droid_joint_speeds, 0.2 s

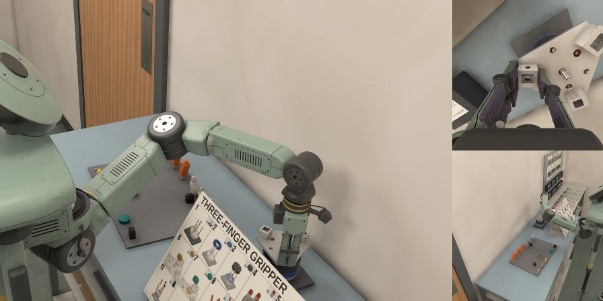R joints -23 114 85 90 67 95 -34, 704 -221 132, 1 1 -100, 57 82 2, 26. Torso joints 616. Base. Camera -15 -936 1014, 49 70 -52, 84 -53 9

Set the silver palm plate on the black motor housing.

[0.00, -0.01, 0.01, 0.00, 0.01, -0.01, 0.01, 0.88, 0.000, 0.000, 0.000, 0.00]
